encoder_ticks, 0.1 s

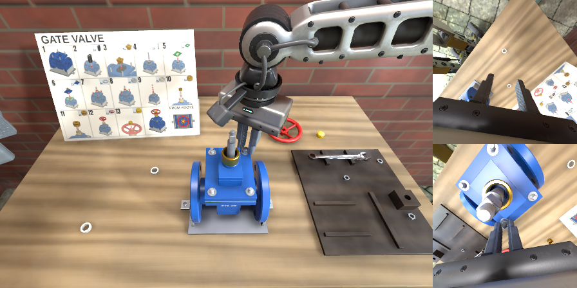R joints 103 26 -103 107 -81 80 -71, 394 -62 159, 0 0 -100, 51 86 0, 12. L joints 145 73 -122 129 -65 97 -7, 301 284 274, 0 0 -100, 87 50 0, 43. Torso joints 353. Base. Head 0 49. Camera 118 0 476, 66 0 -75, 0 -100 0
3219,2348,875,3268,1129,2954,1246,12,3702,2878,656,3521,1305,3154,1973,43,353,0,0,2048,2048,2602

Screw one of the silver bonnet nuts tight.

3228,2352,865,3277,1133,2946,1572,7,3702,2879,656,3521,1304,3154,1973,43,353,0,0,2048,2048,2602
